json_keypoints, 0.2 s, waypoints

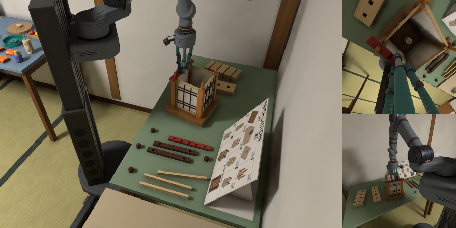R 455 -50 234, 0 0 -100, 69 -72 0, 35. Base. Camera 115 -1142 999, 18 70 -69, 97 -24 0
{"arm": {"points": [455.2, -50.1, 354.1, 436.0, -30.3, 234.1, 474.4, -70.0, 234.1]}, "base": [0.0, 0.0, 0.000]}

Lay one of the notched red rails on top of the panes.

{"arm": {"points": [454.5, -49.7, 351.1, 447.5, -42.5, 231.1, 461.6, -57.1, 231.1]}}
